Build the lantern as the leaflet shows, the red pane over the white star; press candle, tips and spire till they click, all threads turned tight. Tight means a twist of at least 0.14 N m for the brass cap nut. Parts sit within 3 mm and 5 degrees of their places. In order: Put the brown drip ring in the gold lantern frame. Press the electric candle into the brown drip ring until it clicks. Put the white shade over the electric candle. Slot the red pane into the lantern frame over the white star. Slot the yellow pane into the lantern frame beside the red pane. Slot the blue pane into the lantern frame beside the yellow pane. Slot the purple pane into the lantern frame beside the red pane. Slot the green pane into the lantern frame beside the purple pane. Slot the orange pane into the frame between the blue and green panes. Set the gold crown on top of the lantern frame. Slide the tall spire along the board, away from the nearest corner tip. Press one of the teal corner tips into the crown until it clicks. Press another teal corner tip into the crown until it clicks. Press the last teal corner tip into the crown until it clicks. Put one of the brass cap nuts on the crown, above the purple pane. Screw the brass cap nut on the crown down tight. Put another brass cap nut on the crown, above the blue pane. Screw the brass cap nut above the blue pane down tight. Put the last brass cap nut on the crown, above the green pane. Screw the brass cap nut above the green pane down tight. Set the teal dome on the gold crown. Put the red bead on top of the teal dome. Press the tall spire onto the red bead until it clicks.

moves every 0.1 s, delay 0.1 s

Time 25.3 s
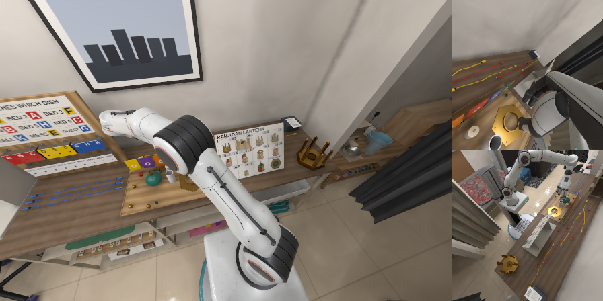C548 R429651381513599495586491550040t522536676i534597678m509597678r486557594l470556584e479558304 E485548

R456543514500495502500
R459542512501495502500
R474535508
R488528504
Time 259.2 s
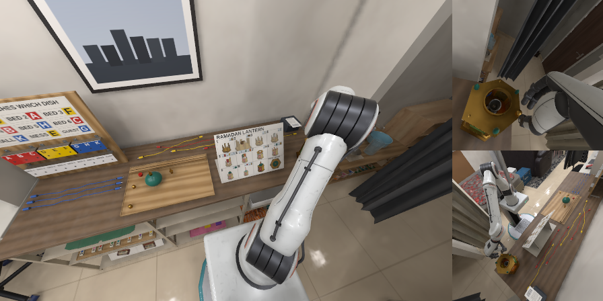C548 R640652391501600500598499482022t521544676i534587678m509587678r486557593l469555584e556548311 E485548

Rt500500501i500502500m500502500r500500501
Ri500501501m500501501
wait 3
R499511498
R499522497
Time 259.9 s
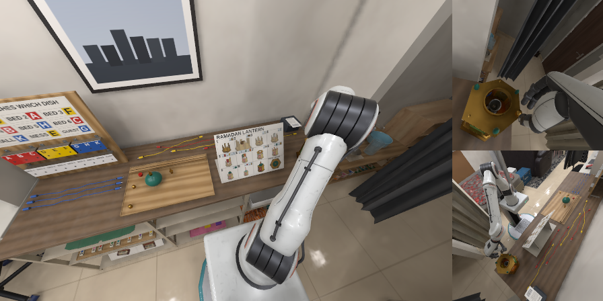C548 R640653391501600500598499482022t521545677i534588679m509588678r486557594l469555584e556548311 E485548

R499524498
R499517499
R499509499
hold
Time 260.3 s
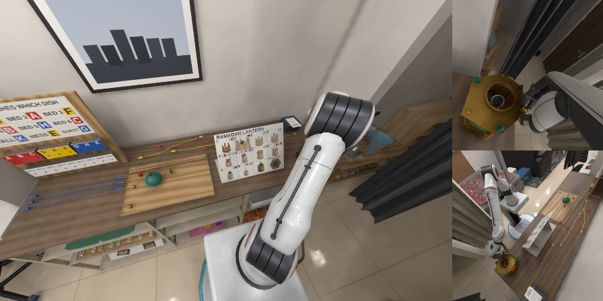C548 R640662391501600500598499482022t521545677i534588679m509588678r486557594l469555584e557550313 E485548

hold
Rt500505500i500495500m500496500
Rt500507500i500493500m500494500
Rt500507499i500493499m500494499
Rt500506500i500498499m500494500
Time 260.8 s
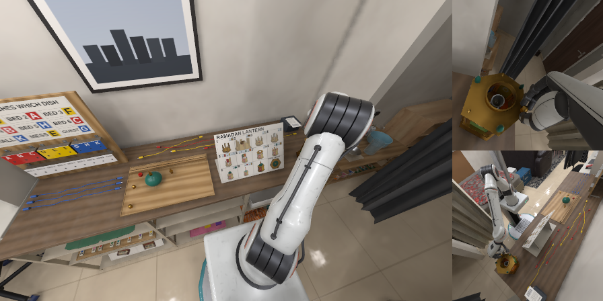C548 R640662391501600500598499482013t521550677i534584679m509584678r486557594l469555584e557550314 E485548

Rt500503499i499495499m500498499
Rt501509497i499493498m500497498r500500497l501501498
Rt501511496i498491497m499496497r500500496l501501496
Rr500500496
Rt501511497m500495498r500500496l501501496
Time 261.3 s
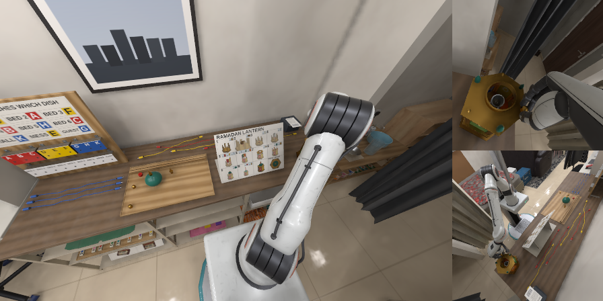C548 R640662391501600500598499482009t521552677i534583679m509582678r486557592l470556582e557550314 E485548

Rr500500496l501501497
Rr500501496l501501497
Rr500501496l500501497
hold
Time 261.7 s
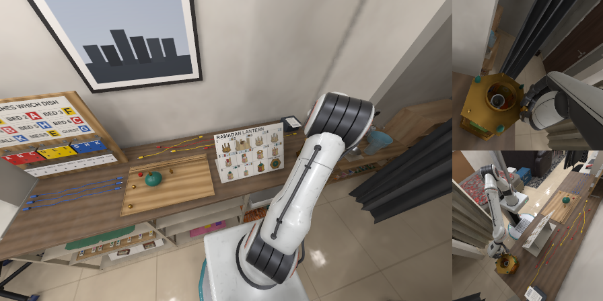C548 R640662391501600500598499482009t521552677i534583678m509581678r486557587l470557578e557550314 E485548

Rr500501496l500501497
hold
Rr499501497l500501497
hold
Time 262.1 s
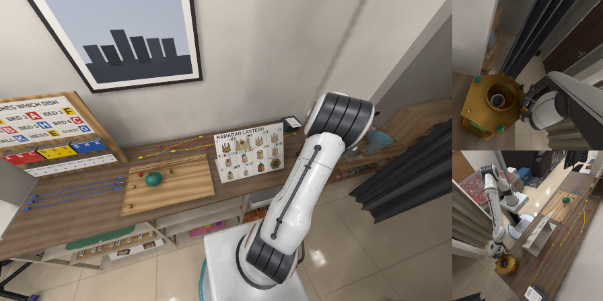C548 R640662391501600500598499482009t521552677i534583678m509581678r486558582l470559574e557550314 E485548

Rr499502498
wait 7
R499497499
hold
hold
Rt501508497i499495498m499497498r500499501l500500501
Rt500496500i503503500m497503500r500499503l500499502
Rt499495500i504503500m497504500r500499504l501499503
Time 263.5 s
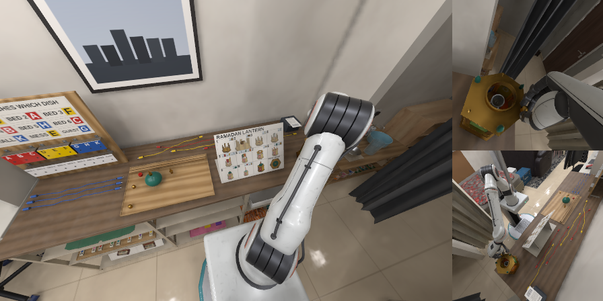C548 R640662391501600500598499482009t521552677i534583678m509581678r486560580l469559572e557550314 E485548

Rt496497500i505500500m500505500l501499503
R499499498t493500500i505496500m504505500r500500503
Rt491502500i504493500m507505500l501500502
Rt494504500i502494500m506503500r500500502
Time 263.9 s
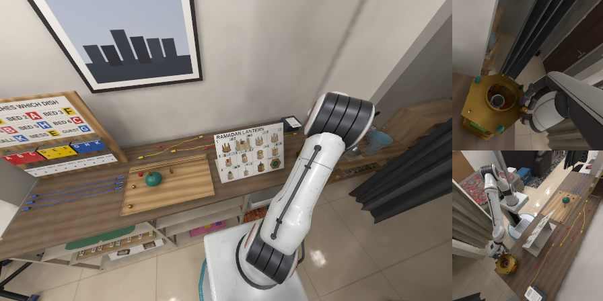C548 R640662391501600500598499482016t517548676i540584678m508587677r486559584l469558576e557550314 E485548

Rt500508499i498494499m503497499l500500502
Rt506514498i494492498m501491498r500500501
Rt508517496i493491497m499488497r500500501
Rt511513498i495495499m498488497
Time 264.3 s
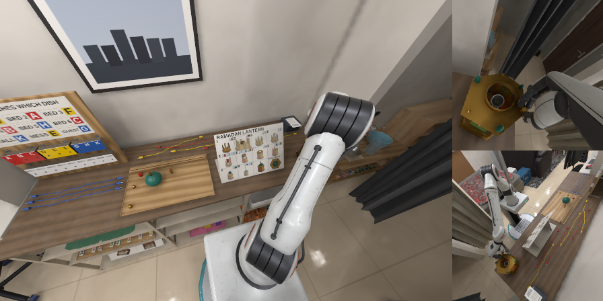C548 R640662391501600500598499482006t513555676i540577678m514587677r486559586l469558578e557550313 E485548

Rt511513497i495495498
Rt511514496i495495498m496489496r500499501
Rt511515495i494494497m495489497l501500501
Rt510516494i493493496m495489497r500500501
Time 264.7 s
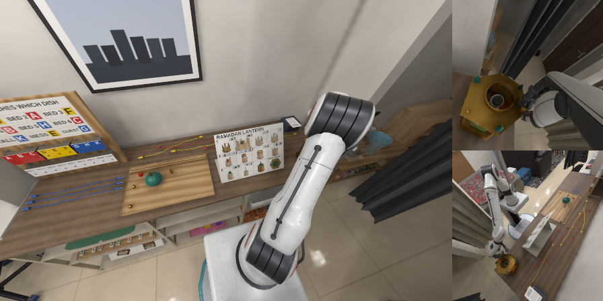C548 R640662391501600500598499482007t517553677i538581679m514583677r486558587l469558578e557550314 E485548

Rt510517494i492492496m496489498
Rt508518494i493491496m497489498
Rt507519494i494490496m498490498
Ri496489496m499492498
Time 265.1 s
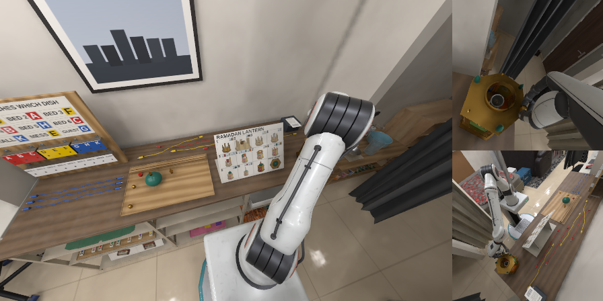C548 R640662391501600500598499482007t526552677i530587680m508576677r486558588l469558579e557550314 E485548

Rt504501499i498501499m498499501
Rt504497499i500503499m495502501
Ri502503499m496503501
Rt497496500i506501500m498507500
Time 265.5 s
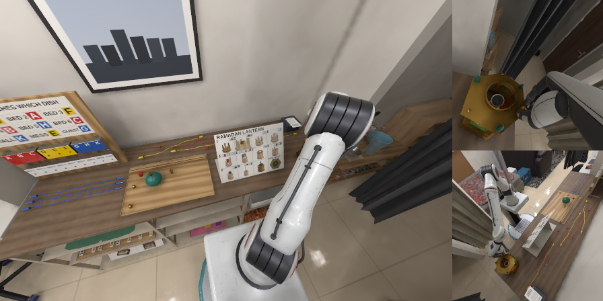C548 R640662391501600500598499482007t531552677i526590679m504572677r486558588l469558579e557550313 E485548

Rt488496500i511496500m503512500
Rt481499500i513490500m509514500
Rt483502500i510488500m511511500
Rt492506500i503490500m508503500
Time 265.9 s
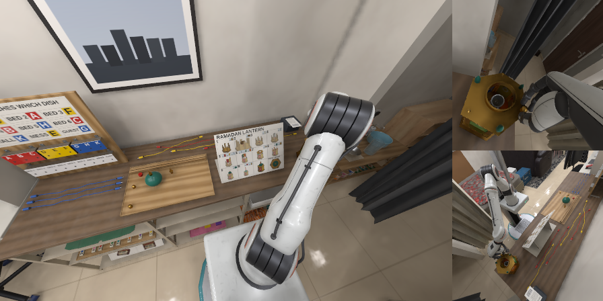C548 R640662391501600500598499482016t520548676i538586679m506585677r486558588l469558579e557550313 E485548

Rt502512498i496491498m503494498
Rt508517496i493490497m500489497
Rt511514497i494494498m498488496
Ri495495498
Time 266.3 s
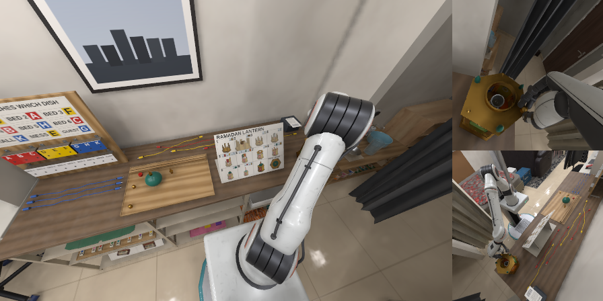C548 R640662391501600500598499482005t513555676i540577678m515586677r486558588l469558579e557550313 E485548

Rt511513497i495495498m497489497
Rt511515495i494494497m496489497
Rt510516494i493494496m495489497
Rt509517494i493493496m496489498
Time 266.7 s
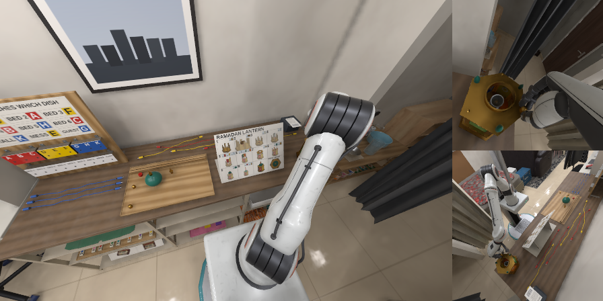C548 R640662391501600500598499482008t519553677i537581680m513583677r486558588l469558579e557550313 E485548

Rt508518494i493491496m497489498
Ri494490496m498490498
Rt505519494i495489496m498491498
Rt504502500i497500499m498498501
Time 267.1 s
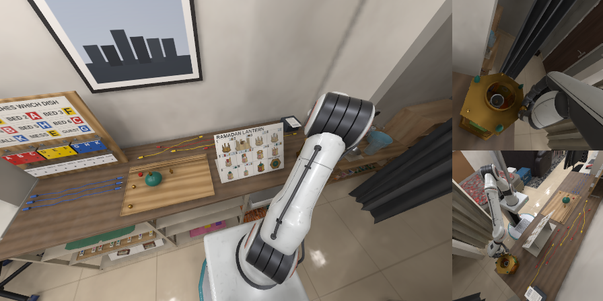C548 R640662391501600500598499482007t527552677i529587679m508574677r486558588l469558579e557550314 E485548

Rt504499500i499502499m496501501
Rt503497499i501504499m495502501
Rt499496500i504502500m496504501
Rt491495500i509498500m501509500
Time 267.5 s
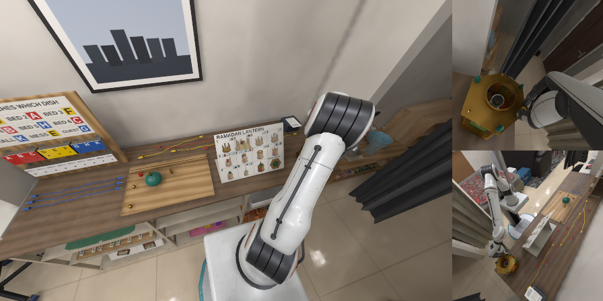C548 R640662391501600500598499482009t533552677i526590678m503573677r486558588l469558579e557550313 E485548

Rt484498500i513492500m507514500
Rt482501500i512488500m511514500
Rt488505500i506489500m509507500
Rt498510499i499491499m505498499
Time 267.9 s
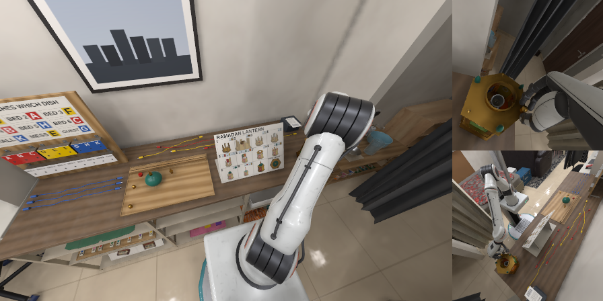C548 R640662391501600500598499482016t516548677i541584679m509587678r486558588l469558579e557550313 E485548

Rt506516497i493491498m502490498
Rt508517496i493491497m500489497
Rt511513497i495495498m498488496
Rt511513496i495495498
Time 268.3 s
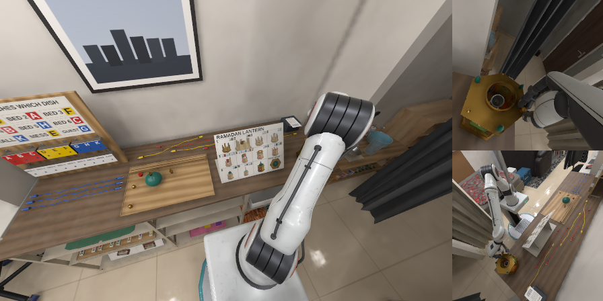C548 R640662391501600500598499482005t513555677i539577679m515586678r486558588l469558579e557550313 E485548

Rt512514495i494495497m496488496
Rt511515495i494494497m495488497
Rt510516494i493493496m495489497
Rt509518494i493492496m495489498
